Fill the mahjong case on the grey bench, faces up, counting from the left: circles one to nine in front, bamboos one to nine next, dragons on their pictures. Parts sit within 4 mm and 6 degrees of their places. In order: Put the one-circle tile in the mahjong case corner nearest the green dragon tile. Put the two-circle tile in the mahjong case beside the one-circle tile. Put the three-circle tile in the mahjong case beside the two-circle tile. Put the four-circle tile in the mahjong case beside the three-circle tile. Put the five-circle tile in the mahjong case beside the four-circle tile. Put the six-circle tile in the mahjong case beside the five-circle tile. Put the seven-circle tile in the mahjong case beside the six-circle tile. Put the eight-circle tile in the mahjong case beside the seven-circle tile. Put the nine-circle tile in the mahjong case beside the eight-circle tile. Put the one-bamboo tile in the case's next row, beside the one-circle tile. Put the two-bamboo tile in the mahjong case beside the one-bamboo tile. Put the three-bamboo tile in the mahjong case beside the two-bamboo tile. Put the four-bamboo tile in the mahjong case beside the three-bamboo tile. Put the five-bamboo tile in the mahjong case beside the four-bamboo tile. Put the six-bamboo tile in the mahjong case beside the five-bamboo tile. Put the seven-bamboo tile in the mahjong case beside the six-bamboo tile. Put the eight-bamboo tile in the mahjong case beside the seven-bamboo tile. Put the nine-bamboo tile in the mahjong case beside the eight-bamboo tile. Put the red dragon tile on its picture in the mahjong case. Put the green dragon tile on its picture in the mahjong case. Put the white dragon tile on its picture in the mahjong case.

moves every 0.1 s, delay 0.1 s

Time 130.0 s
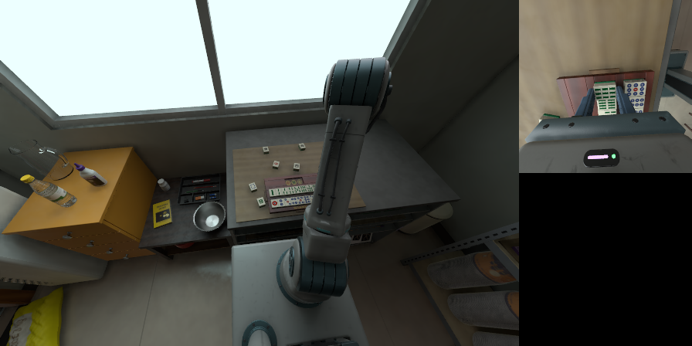C552 R577677362500600500513500401039e545541329

R500506500
hold
hold
R500500500500500500510
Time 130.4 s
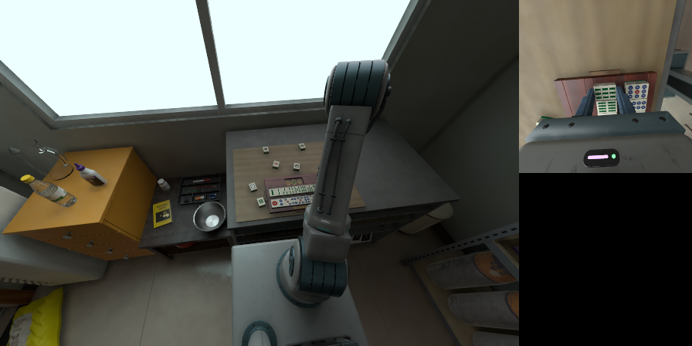C552 R577679362500600500513500401039e546543331

R500500500500500500507
hold
hold
R500498500
R500491500
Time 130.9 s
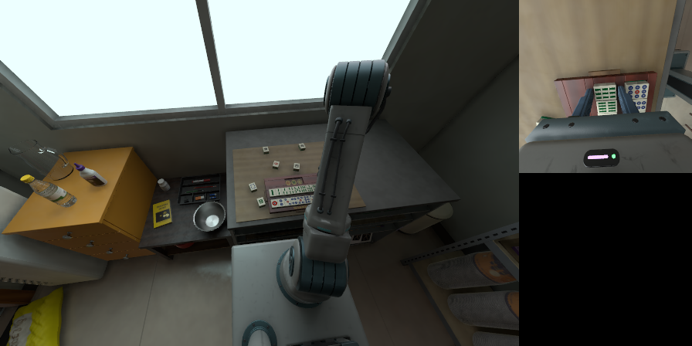C552 R577679362500600500513500401046e546543331

R498482501500501500504
R489479507500503500500
R478482516500505500503
R461490528500508500500
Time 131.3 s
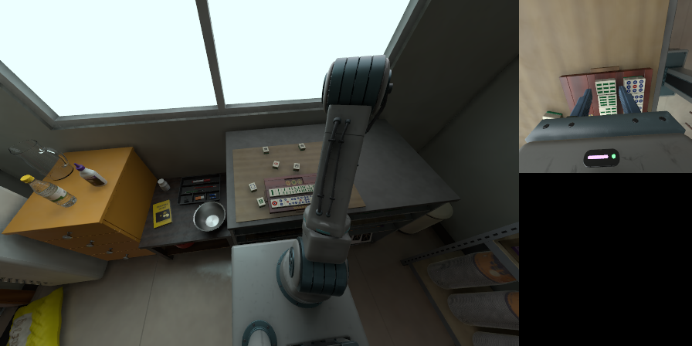C552 R576673364500600500511500401050e543540328

R448496537500511501504
R440500542500513500500
R439500544499514500500
R439501543500513500500
